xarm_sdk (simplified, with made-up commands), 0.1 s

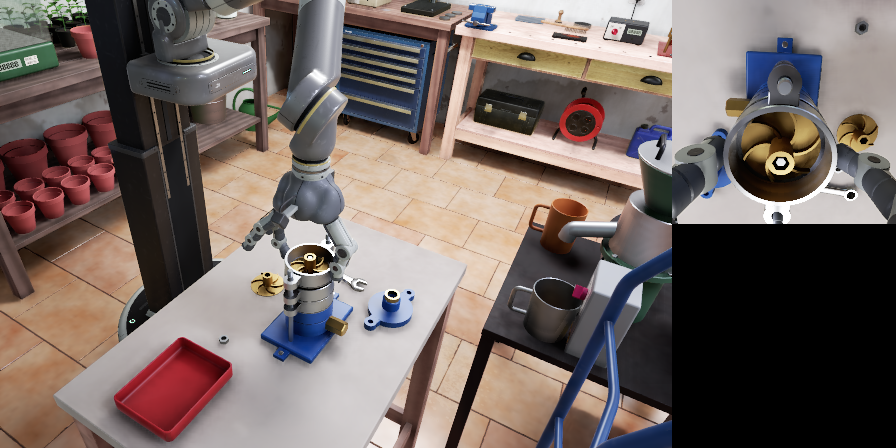R 588 -358 167, -1 0 -100, -100 9 1, 84, tips 0 -58 176, 30 111 168, 0 50 178, -30 110 168. Camera 889 -948 713, -32 75 -58, 90 42 5
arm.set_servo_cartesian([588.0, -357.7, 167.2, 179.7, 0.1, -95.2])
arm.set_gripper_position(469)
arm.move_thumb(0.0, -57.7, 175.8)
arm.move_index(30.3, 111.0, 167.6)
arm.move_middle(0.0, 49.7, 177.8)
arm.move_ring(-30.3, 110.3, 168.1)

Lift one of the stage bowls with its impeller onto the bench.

arm.set_servo_cartesian([588.1, -357.7, 187.0, 179.8, 0.1, -95.2])
arm.set_gripper_position(386)
arm.move_thumb(0.0, -22.7, 170.0)
arm.move_index(30.3, 103.1, 172.6)
arm.move_middle(0.0, 0.6, 162.8)
arm.move_ring(-30.3, 102.3, 173.1)
